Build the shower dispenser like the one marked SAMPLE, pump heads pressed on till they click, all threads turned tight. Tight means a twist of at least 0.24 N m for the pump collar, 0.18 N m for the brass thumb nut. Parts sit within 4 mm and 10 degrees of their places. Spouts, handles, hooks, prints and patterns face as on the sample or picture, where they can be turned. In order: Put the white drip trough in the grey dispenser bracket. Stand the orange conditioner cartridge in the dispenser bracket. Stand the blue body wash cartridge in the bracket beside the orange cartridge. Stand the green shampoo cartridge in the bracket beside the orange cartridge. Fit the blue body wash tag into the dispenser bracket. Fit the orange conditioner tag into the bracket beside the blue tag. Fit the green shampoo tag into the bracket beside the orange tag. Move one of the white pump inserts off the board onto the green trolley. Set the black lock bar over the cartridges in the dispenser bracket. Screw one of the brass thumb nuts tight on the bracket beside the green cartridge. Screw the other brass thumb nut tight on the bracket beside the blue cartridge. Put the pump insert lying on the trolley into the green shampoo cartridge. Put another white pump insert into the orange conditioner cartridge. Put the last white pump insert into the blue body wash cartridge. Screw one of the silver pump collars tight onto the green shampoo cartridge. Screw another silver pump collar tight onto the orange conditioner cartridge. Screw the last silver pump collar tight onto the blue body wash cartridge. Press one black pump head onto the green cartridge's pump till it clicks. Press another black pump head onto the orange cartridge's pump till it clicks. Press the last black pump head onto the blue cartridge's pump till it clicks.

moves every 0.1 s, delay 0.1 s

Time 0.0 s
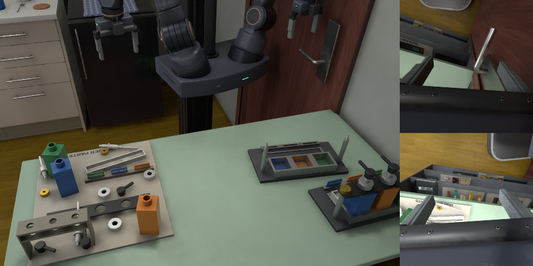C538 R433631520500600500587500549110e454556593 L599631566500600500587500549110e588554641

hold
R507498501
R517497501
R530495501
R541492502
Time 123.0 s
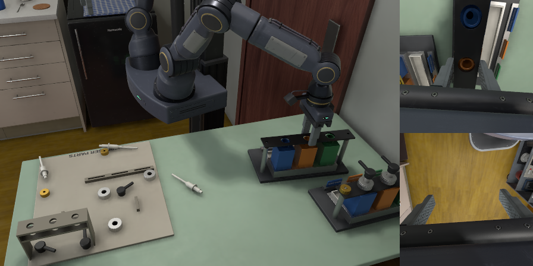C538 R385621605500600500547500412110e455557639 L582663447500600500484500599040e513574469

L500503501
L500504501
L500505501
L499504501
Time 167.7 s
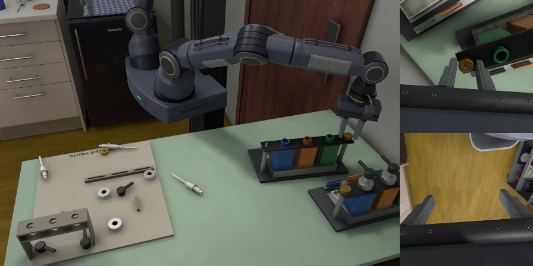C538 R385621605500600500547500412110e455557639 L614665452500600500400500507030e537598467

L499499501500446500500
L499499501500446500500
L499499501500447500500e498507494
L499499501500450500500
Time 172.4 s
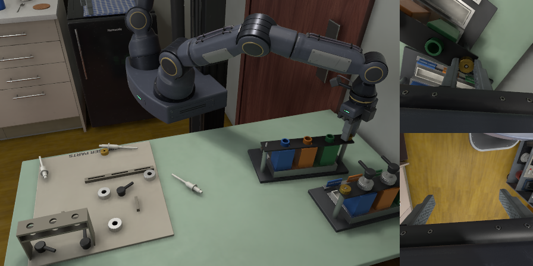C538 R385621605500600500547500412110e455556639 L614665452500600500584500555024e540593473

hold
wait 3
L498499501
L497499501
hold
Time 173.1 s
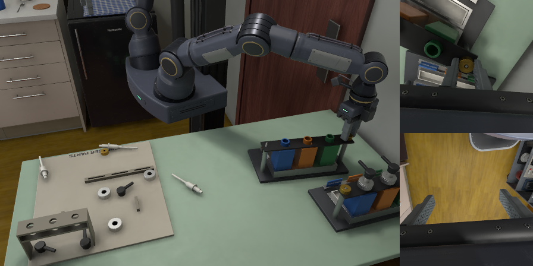C538 R385621605500600500547500412110e455556639 L614665452500600500585500552024e540593474

hold
L499499501500500500500
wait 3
L498499501500500500512
hold
hold
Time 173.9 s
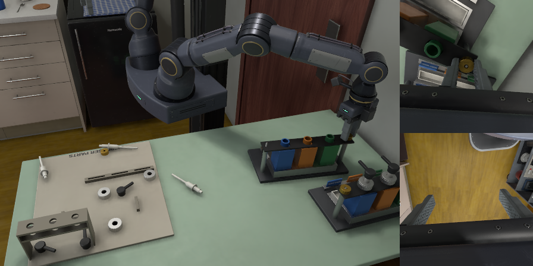C538 R385621605500600500547500412110e455556639 L614665452500600500585500552024e540593474

hold
hold
L499498500
hold
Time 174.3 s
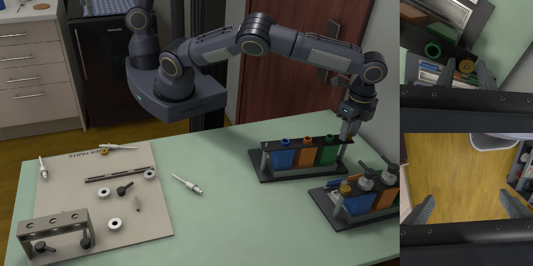C538 R385621605500600500547500412110e455556639 L613665452500600500585500552036e539593474

L497491501500501500500
L492481501
L477475501500502499500
L461475501500503499500
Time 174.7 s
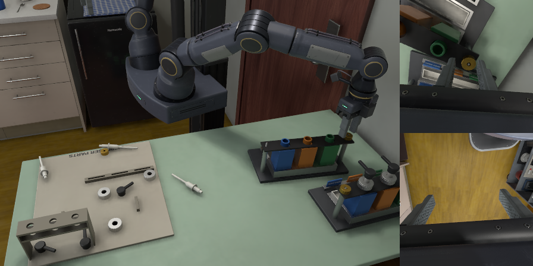C538 R385621605500600500547500412110e455556639 L610659452500600500586500551036e535587474

L449481500500504500500
L445490499500504501500
L443498498500504501500
L442502497500505500500
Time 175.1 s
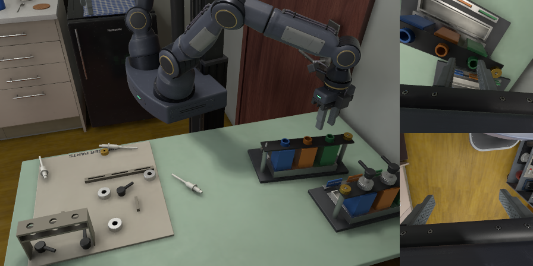C538 R385621605500600500547500412110e455556639 L588654451500600500589500546036e517571476

L442504497500505500500
L443506498500504500500
L443507498500504501500
L443507498501504501500
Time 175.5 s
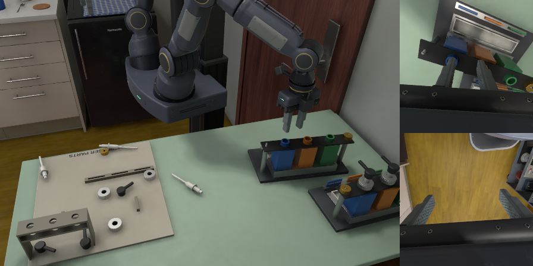C538 R385622605500600500547500412110e455556639 L564657450500600499592500540036e504560485

L444506497501505500500
L443506497500505500500
L443506497500504501500
L444507498500504501500
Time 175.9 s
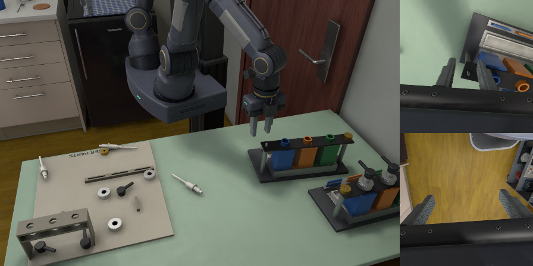C538 R385622605500600500547500412110e455556639 L543659449501600500594499534036e498556493

L444507498500505501500
L444507498500505500500
L445506498500504500500
L443506499500504501500
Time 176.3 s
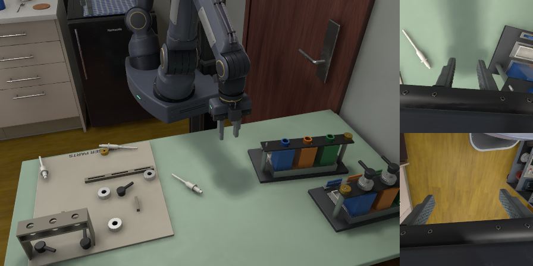C538 R385622605500600500547500412110e455556639 L516663448501600500596499527036e496552503

L444507500500504501500
L443507501500505500500
L443507503500505500500
L444507504500504501500
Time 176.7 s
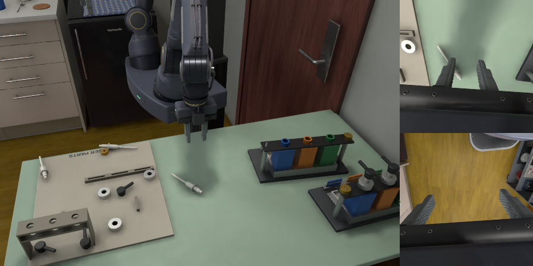C538 R385622605500600500547500412110e455556639 L493666448501600500598499520036e497552504

L444507505500504501500
L444507506500504501500
L444507509500504501500
L445507511500504501500
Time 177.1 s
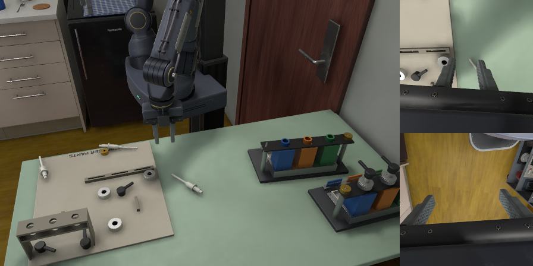C538 R385622605500600500547500412110e455556639 L469669451500600500599500514036e497554497

L446506514500505500500
L445507516500505500500
L446508517500504501500e489513467
L448510517501504501500e484515465
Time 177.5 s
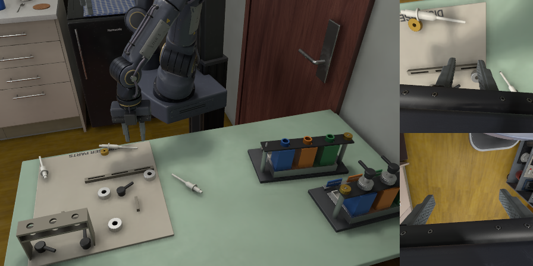C538 R385622605500600500547500412110e455556639 L446672457501600500600499507036e493558485

L449513516501504501500
L450517515500504501500
L460518511500503500500
L472517507500502500500
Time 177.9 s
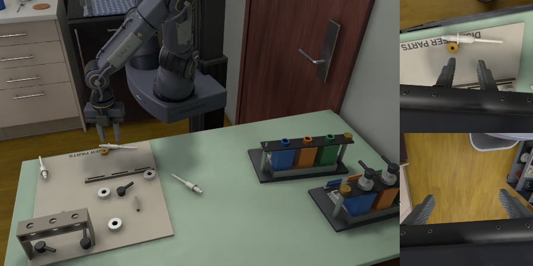C538 R385622605500600500547500412110e455556639 L428678463500600500600500502036e485564474

L485511504
L495505502
hold
hold
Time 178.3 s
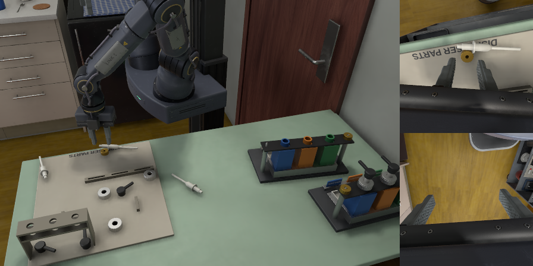C538 R385622605500600500547500412110e455556639 L422682464501600500600499501036e477568468

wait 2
L502499500
L503499500
hold
L501499500
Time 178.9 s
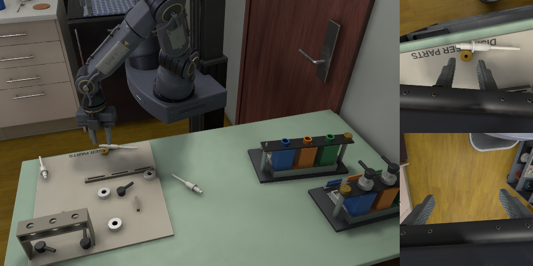C538 R385622605500600500547500412110e455556639 L423682464500600500600500501036e478568469

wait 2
L501507501499501501500
L501514501499502501500
L501518501
L500519500500501500500
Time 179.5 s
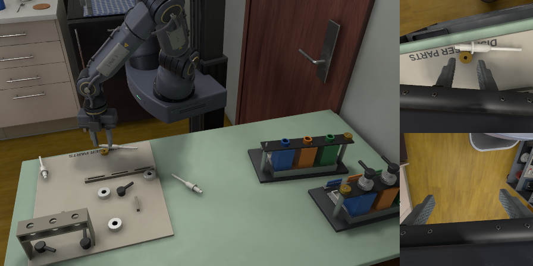C538 R385622605500600500547500412110e455556639 L423686464499600499600501499036e476570466

L500516500
L500512500e495508492
hold
L501502501
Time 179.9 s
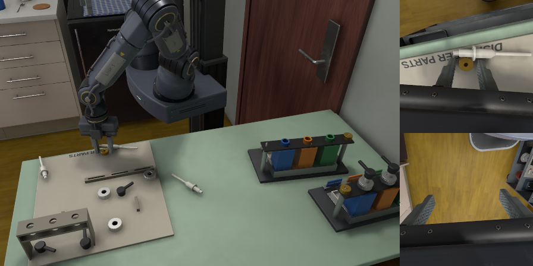C538 R385622605500600500547500412110e455556639 L422692464500600500600500498036e473574463

hold
L501499501500500500486
hold
hold
hold
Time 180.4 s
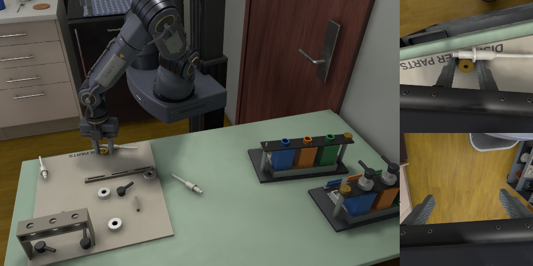C538 R385622605500600500547500412110e455556639 L422692464500600500600500499036e473573463

hold
L501500500500500500494
hold
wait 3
L501492500
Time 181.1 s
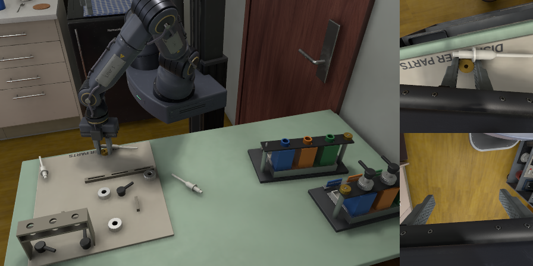C538 R385622605500600500547500412110e455556639 L423692464500600500600500499025e473573463

L504485500500499500500
L514481497500496500500
L526481494500492500500
L537483490500487500500
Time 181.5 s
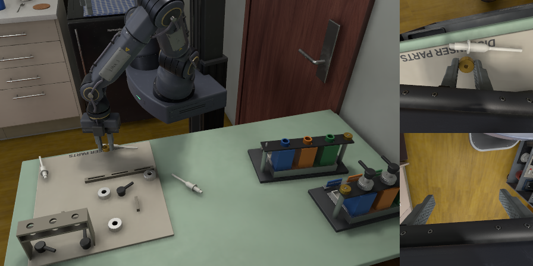C538 R385622605500600500547500412110e455556639 L428685462500600500600500505025e480568468

L543485488500483500500
L546486487500481500500
L547487487500481499500
L546488487500481499500
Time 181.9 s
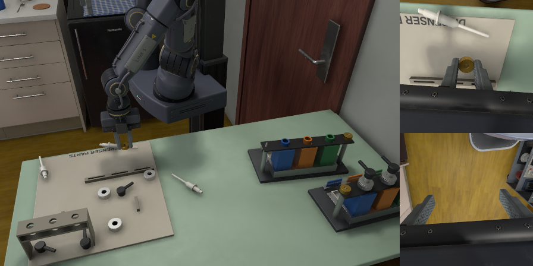C538 R385622605500600500547500412110e455556639 L444680457499600500596501527025e489562477

L547488488500481499500
L547488489500481500500
L547488490500481500500
L547488491500481499500
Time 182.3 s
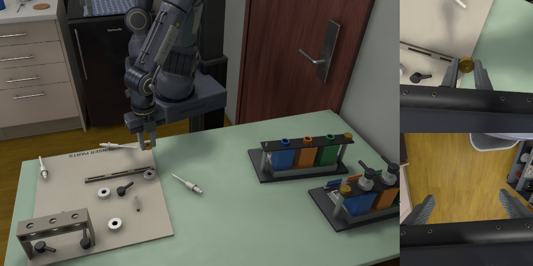C538 R385622605500600500547500412110e455556639 L463676452500600500585500552025e496557489

L548488491500481499500
L546489492500482500500
L548488493500481500500
L548488494500481499500
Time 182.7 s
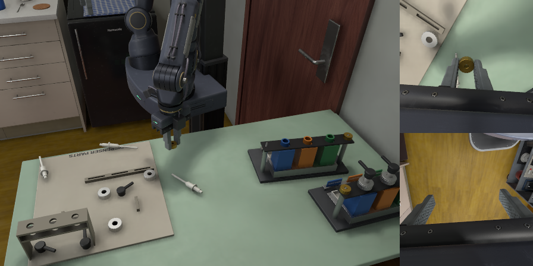C538 R385622605500600500547500412110e455556639 L486670448500600500565500576025e497553499

L547488495500481499500
L547488496500481499500
L548488496500481499500
L547489496500481500500
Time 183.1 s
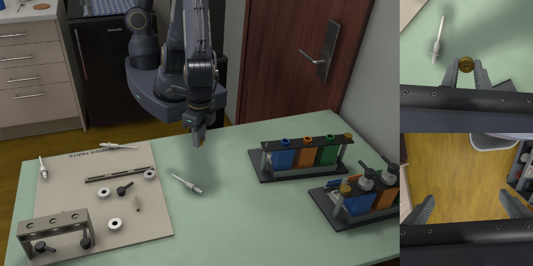C538 R385622605500600500547500412110e455556639 L506665446500600500542500591025e496553502

L548489496500481500500
L547489497500481499500
L548488497500481499500
L547489497500481500500
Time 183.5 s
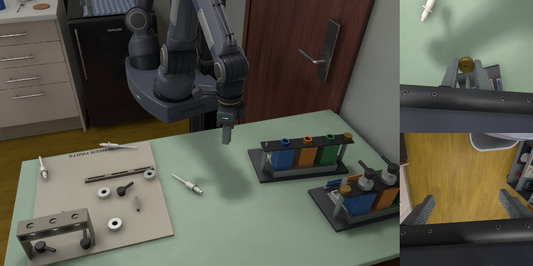C538 R385622605500600500547500412110e455556639 L526661444500600500515500599025e496554498

L548490496500481500500
L547493496500482499500
L544496497500484499500
L533502498500490499500
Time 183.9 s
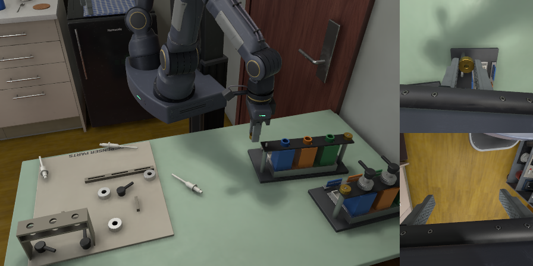C538 R385622605500600500547500412110e455556639 L545658443500600501489499599025e499557490

L519506499500496500500
L508505500
hold
L500500501499500499500
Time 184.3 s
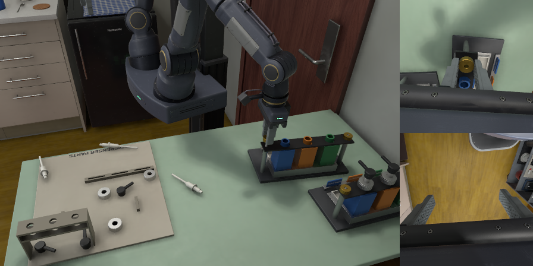C538 R385622605500600500547500412110e455556639 L551660442500600501485499599025e501559486

hold
L499499500500500500500
L499499500
hold
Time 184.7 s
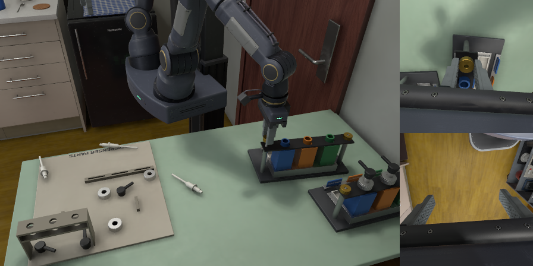C538 R385622605500600500547500412110e455556639 L550660442501600500485500599025e501559486

L499502501
L499504501499500501500
L499505500
L500505500e505501500
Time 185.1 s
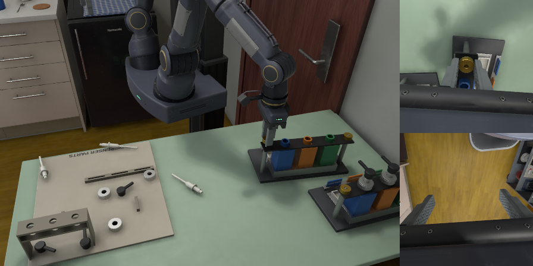C538 R385622605500600500547500412110e455556639 L550661442500600500485500599025e501559486

L500504500
L500499501
hold
hold
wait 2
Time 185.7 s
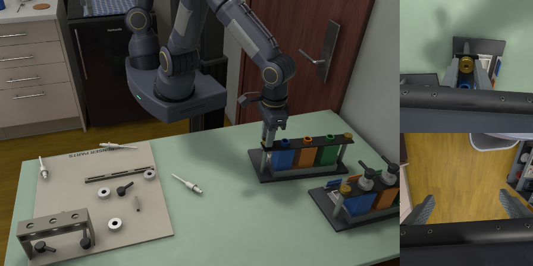C538 R385622605500600500547500412110e455556639 L550662442500600500485500599025e502559486

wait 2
L500500501
L501500502
L501501502
L500503501
L499505501
L499505501
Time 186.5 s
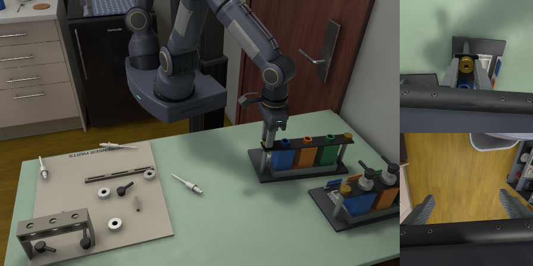C538 R385622605500600500547500412110e455556639 L550663442500600499485500599025e503560486

L500505501
L500499501
hold
hold
hold
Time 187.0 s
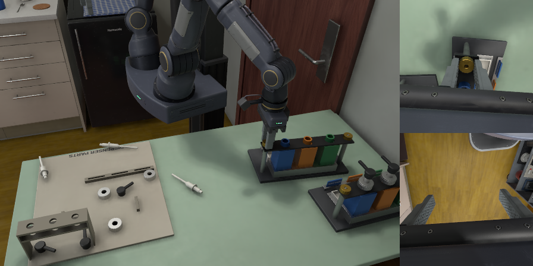C538 R385622605500600500547500412110e455556639 L550664442500600499485501599025e503560485

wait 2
L499499501500504500500
L499499501501521500500
L499499501501541500500
L499499501500551500500
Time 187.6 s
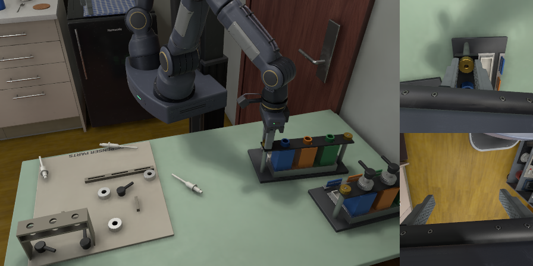C538 R385621605500600500547500412110e455556639 L550664442500600500515500599025e503560485

L499499501500552500500
L499499501500553499500
L500499501500551499500
L500499501500539500500
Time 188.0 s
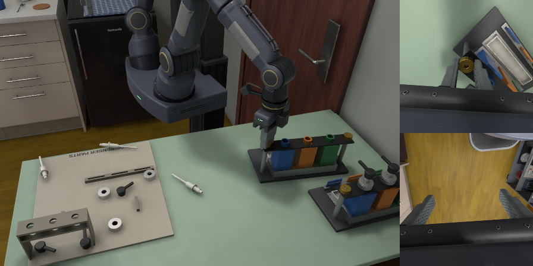C538 R385622605500600500547500412110e455556639 L550664442500600499578500563025e504560486

L499499501500526500500
L499499501500519500500
L499499501500518500500
L499499501500518500500
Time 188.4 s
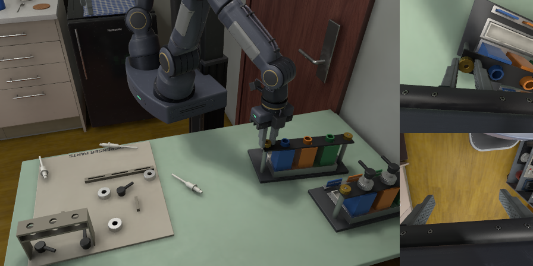C538 R385621605500600500547500412110e455556639 L550664442500600499594500534025e504560486

L499499501500520500500
L499499501500532499500
L500499501500544499500
L500499501500551499500
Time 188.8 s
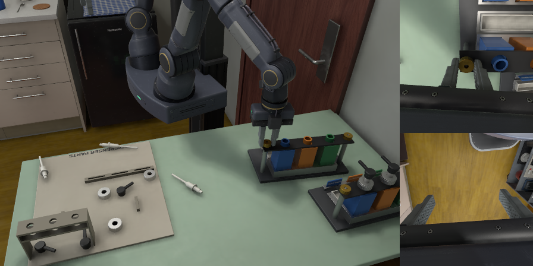C538 R385621605500600500547500412110e455556639 L550664442500600499600500499025e504560486

L500499501500553499500
L500499501500552499500
L499499501500553499500
L499499501500552499500
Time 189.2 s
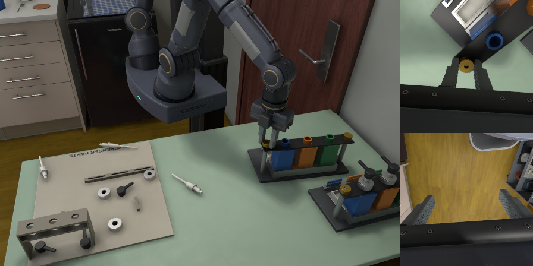C538 R385622605500600500547500412110e455556639 L550664442499600500572500430025e505560486

L499499501499553500500e504499504
L499499501499553500500
L500499501499554500500
L499500501499554499500
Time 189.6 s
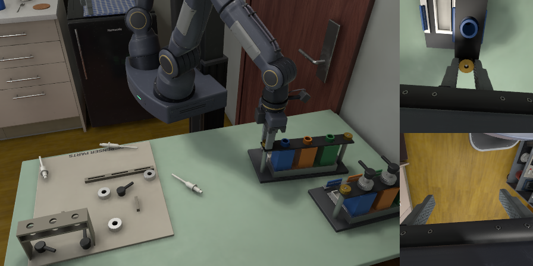C538 R385621605500600500547500412110e455556639 L550664442499600500494500400025e506560487

L499500501499550499500
L499499501500532500500
hold
hold
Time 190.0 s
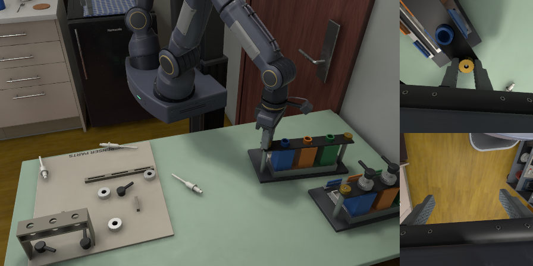C538 R385622605500600500547500412110e455556639 L550664442500600500449500414025e506560488

hold
L499500501500500500510
L499500501500500500506
hold
hold
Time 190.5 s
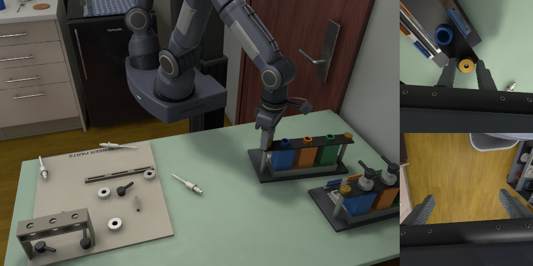C538 R385622605500600500547500412110e455556639 L550664442500600500449500414035e506560488

L500499501500488500500
L500499501500468500500
L500499500499452500500
L500499500499447500500
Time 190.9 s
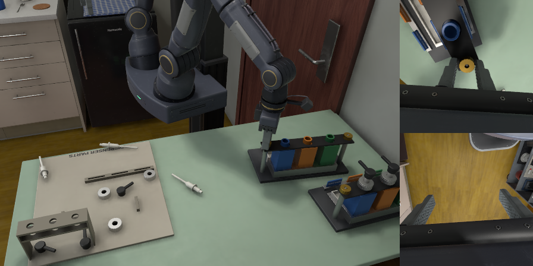C538 R385622605500600500547500412110e455556639 L550664442500600500476500403031e506560488

L500499500500446500500
L500499501501446500500
L500500501500446500500
L500500501500447500500
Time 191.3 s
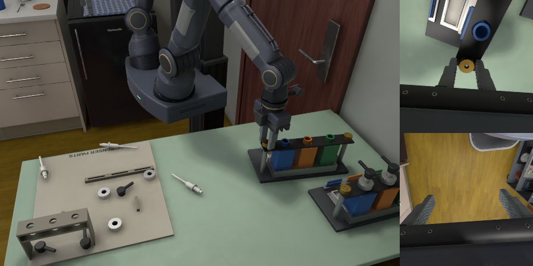C538 R385622605500600500547500412110e455556639 L550664442500600500559500420031e505560487

L500499501500446500500
L499499500500446500500
L499499500500447500500
L500500501500446500500e501500501
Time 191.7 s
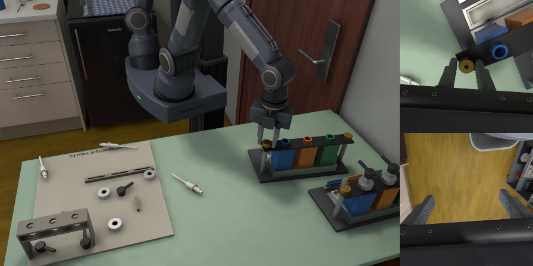C538 R385622605500600500547500412110e455556639 L550664442500600500599500485031e504560486

L500500501500447500500
L500499501500447500500
L499499500500446500500
L500499500500447500500
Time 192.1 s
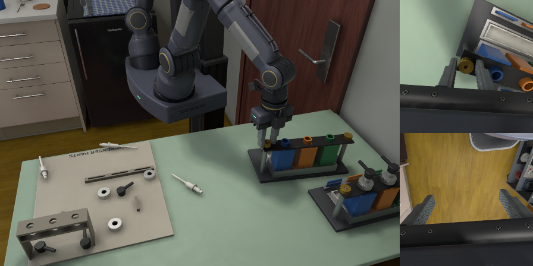C538 R385622605500600500547500412110e455556639 L550664442500600500581500558031e504560486

L500499500500447500500
L500499501500447500500
L499500501500445500500
L499500501500446500500
